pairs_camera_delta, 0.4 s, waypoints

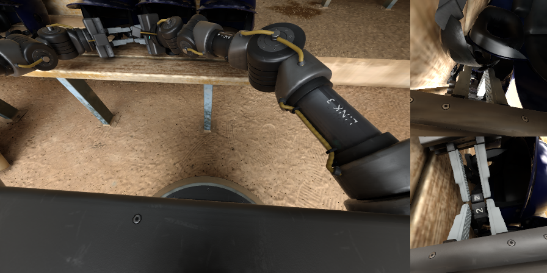R -257 -384 550, -81 -35 47, -7 -74 -67, 27. L -288 -379 547, 81 -42 42, -5 -75 -65, 22. Head 4 59. Camera 323, 0 -52 -86

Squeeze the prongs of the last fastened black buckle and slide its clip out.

R: position x=-1 y=+0 z=+1 | L: position x=+0 y=+0 z=+0 rotation rx=+0.1 ry=+0.3 rz=-0.2 grip=-22
